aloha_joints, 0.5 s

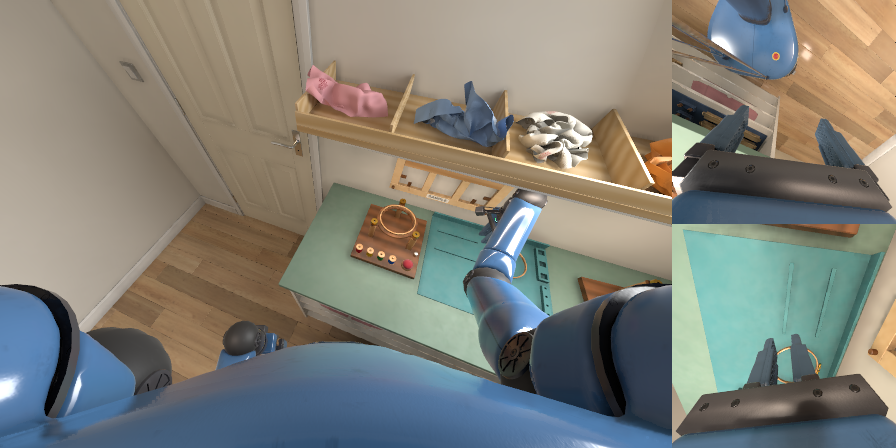R joints 38 34 68 0 -102 57, 514 -556 1012, 0 0 -100, 100 -9 0, 22. L joints -3 -46 136 0 -90 3, 161 212 946, 0 0 -100, 0 100 0, 94. Torso joints 822. Base. Camera 100 0 1735, 55 0 -84, 0 -100 0
[-0.047, -0.808, 2.372, 0.000, -1.564, 0.047, 1.00, 0.667, 0.592, 1.189, 0.006, -1.778, 0.992, 0.24, 0.822, 0.000, 0.000, 0.000]

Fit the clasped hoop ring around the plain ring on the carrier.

[-0.047, -0.807, 2.371, 0.000, -1.564, 0.047, 1.00, 0.772, 0.642, 1.112, -0.002, -1.751, 1.276, 0.24, 0.822, 0.000, 0.000, 0.000]
